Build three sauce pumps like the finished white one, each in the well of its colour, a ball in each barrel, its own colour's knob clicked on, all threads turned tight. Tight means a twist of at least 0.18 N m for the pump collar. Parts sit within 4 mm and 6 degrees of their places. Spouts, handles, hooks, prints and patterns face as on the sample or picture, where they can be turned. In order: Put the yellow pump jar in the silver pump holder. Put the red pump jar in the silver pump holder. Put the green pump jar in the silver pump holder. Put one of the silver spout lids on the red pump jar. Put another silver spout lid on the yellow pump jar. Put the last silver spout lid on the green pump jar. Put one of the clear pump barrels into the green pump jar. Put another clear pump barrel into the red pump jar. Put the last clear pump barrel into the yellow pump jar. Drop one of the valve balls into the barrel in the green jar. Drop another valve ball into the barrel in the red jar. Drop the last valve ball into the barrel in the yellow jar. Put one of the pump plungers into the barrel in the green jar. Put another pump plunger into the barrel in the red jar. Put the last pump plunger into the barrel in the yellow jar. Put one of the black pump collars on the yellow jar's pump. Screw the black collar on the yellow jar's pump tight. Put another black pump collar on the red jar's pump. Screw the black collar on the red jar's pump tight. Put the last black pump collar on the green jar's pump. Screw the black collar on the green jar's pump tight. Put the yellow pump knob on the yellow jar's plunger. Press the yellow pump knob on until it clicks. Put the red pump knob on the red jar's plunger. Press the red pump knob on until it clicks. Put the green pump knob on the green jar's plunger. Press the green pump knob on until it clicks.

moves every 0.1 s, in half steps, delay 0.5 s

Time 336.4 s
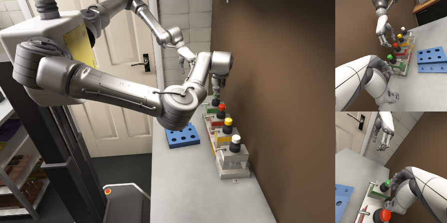C535 R551627467501600500525499597044t514521634i526581636m507581636r489543571e499581365 L522625529500600500427500569052t513484634i525415636m507415635r489456571e441528587

R475498387500514502500
R475498389498514500500
R475498389498514500500
R473498387500514502500
R473498389500514502500
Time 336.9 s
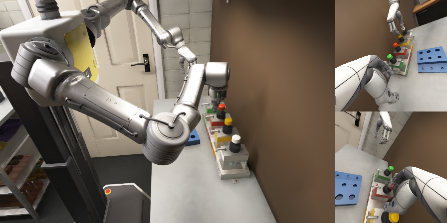C535 R544626439501600501537499593045t514520634i526581636m507581636r489543571e488583338 L522626529500600500427500569052t513484634i525415636m507415635r489456571e441528587

R473498389500514502500
R473498389498514500500
R473498389498516500500
R473498391500514502500e432454438
R473498391500514502500
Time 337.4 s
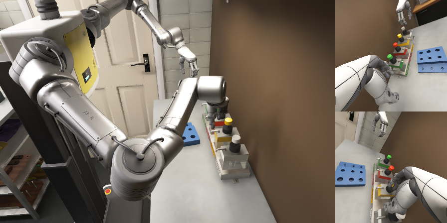C535 R538626411500600501549499587045t514520634i526581636m507581636r489543571e472580315 L522626529500600500427500569052t513484634i525415636m507415635r489456571e441528587

R475496391500514500500
R473498391498514500500
R475498401498512500500
R478498419500510500500
R488498448500508500500
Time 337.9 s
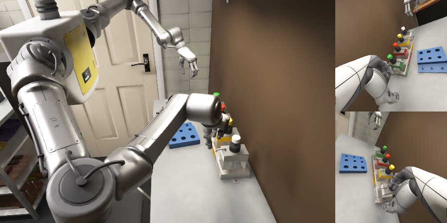C535 R532626383500600501559499580045t514520634i526581636m507581636r489543571e453570298 L522626529500600500427500569052t513484634i525415636m507415635r489456571e441528587

R495498476
hold
hold
hold
hold
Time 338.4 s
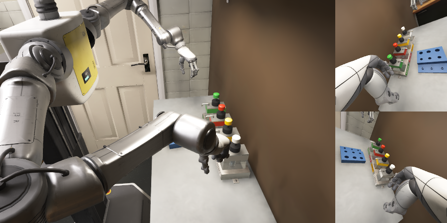C535 R526625358501600500568499573045t514520634i526581636m507581636r489543571e438558289 L522625529500600500427500569052t513484634i525415636m507415635r489456571e441529587

hold
R496500502
R498500504
hold
hold
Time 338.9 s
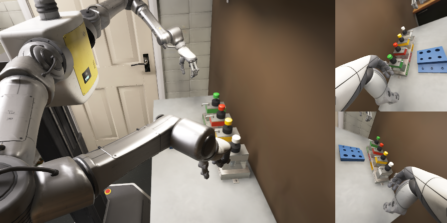C535 R526625357500600500569500573045t514520634i526581636m507581636r489543571e438557289 L522626529500600500427500569052t513484634i525415636m507415635r489456571e441529587

hold
hold
hold
hold
hold
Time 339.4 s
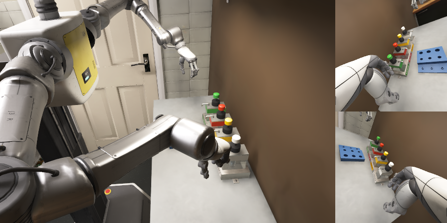C535 R526626357500600500569500573045t514520634i526581636m507581636r489543571e438558289 L522626529500600500427500569052t513484634i525415636m507415635r489456571e441529587

hold
hold
hold
hold
hold
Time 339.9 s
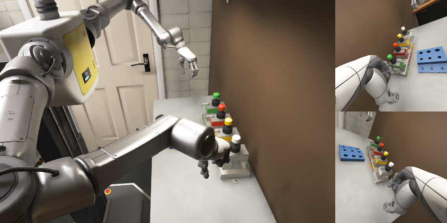C535 R526626357500600500569500573045t514520634i526581636m507581636r489543571e438558289 L522626529500600500427500569052t513484634i525415636m507415635r489456571e441529587

hold
hold
hold
hold
hold
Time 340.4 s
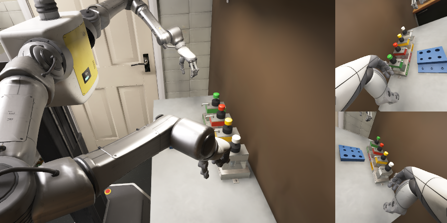C535 R526626357500600500569500573045t514520634i526581636m507581636r489543571e438558289 L522626529500600500427500569052t513484634i525415636m507415635r489456571e441529587

done
